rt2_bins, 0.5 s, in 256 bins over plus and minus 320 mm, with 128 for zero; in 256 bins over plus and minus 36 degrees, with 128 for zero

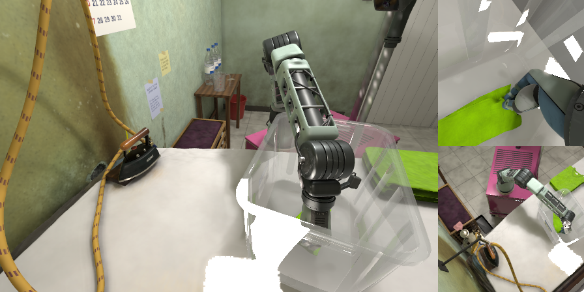R 725 481 839, -22 -29 -93, 56 74 -36, 0, tips 11 30 105, 14 42 105, 3 42 105, -11 38 102, -23 40 92. Camera 1065 638 1327, -41 -72 -57, -86 52 -3

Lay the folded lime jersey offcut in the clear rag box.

0 128 129 126 122 132 131 255 128 128 128 128 128 128 128 128 128 128 128 128 128 128 128
